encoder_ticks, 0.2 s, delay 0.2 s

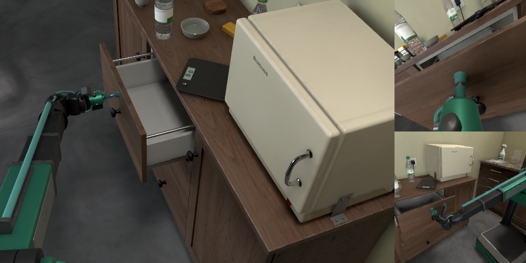R joints 7 69 137 137 -96 -75 -54, 779 -282 736, 15 -99 0, -96 -15 -25, 0. Torso joints 502. Camera -373 -189 1794, 65 -21 -73, -24 -97 7
2132,2837,137,137,957,1194,1433,0,502

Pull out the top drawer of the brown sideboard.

2063,2832,129,129,981,1128,1432,0,502
